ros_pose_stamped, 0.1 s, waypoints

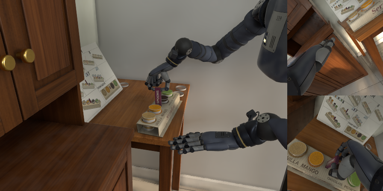R 496 -129 909, -2 18 -98, 98 -17 -5, 13, tips 18 26 106, 18 64 108, 6 43 72, -10 40 65, -21 39 58. L 320 199 828, 31 -3 -95, -95 11 -31, 31, tips 55 -104 74, 27 -144 97, 4 -155 100, -18 -145 97, -40 -123 85. Base. Camera 394 803 1302, 16 -90 -40, -99 -17 -1
right_pose: {position: {x: 0.4961, y: -0.1293, z: 0.9095}, orientation: {x: -0.762, y: -0.641, z: -0.051, w: 0.076}}
right_gripper: {position: 0.0130}
right_thumb: {thumb_x: 0.0177, thumb_y: 0.0257, thumb_z: 0.1065}
right_index: {index_x: 0.0176, index_y: 0.0639, index_z: 0.1075}
right_middle: {middle_x: 0.0061, middle_y: 0.0435, middle_z: 0.0723}
right_ring: {ring_x: -0.0096, ring_y: 0.0400, ring_z: 0.0647}
right_little: {little_x: -0.0209, little_y: 0.0390, little_z: 0.0580}
left_pose: {position: {x: 0.3196, y: 0.1993, z: 0.8276}, orientation: {x: -0.659, y: 0.736, z: -0.116, w: 0.105}}
left_gripper: {position: 0.0310}
left_thumb: {thumb_x: 0.0555, thumb_y: -0.1036, thumb_z: 0.0745}
left_index: {index_x: 0.0266, index_y: -0.1439, index_z: 0.0965}
left_middle: {middle_x: 0.0040, middle_y: -0.1554, middle_z: 0.0999}
left_ring: {ring_x: -0.0177, ring_y: -0.1454, ring_z: 0.0974}
left_little: {little_x: -0.0402, little_y: -0.1228, little_z: 0.0850}
base: {forward: 0.0000, left: 0.0000, turn_left: 0.000}

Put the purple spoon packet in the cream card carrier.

right_pose: {position: {x: 0.4962, y: -0.1294, z: 0.8998}, orientation: {x: -0.765, y: -0.638, z: -0.053, w: 0.070}}
right_gripper: {position: 0.0129}
right_thumb: {thumb_x: 0.0167, thumb_y: 0.0246, thumb_z: 0.1060}
right_index: {index_x: 0.0177, index_y: 0.0631, index_z: 0.1074}
right_middle: {middle_x: 0.0060, middle_y: 0.0435, middle_z: 0.0730}
right_ring: {ring_x: -0.0097, ring_y: 0.0400, ring_z: 0.0652}
right_little: {little_x: -0.0206, little_y: 0.0390, little_z: 0.0578}
left_pose: {position: {x: 0.3197, y: 0.1994, z: 0.8278}, orientation: {x: -0.657, y: 0.737, z: -0.115, w: 0.105}}
left_gripper: {position: 0.0314}
left_index: {index_x: 0.0267, index_y: -0.1438, index_z: 0.0966}
left_middle: {middle_x: 0.0042, middle_y: -0.1566, middle_z: 0.0986}
left_ring: {ring_x: -0.0183, ring_y: -0.1455, ring_z: 0.0973}
left_little: {little_x: -0.0403, little_y: -0.1221, little_z: 0.0858}
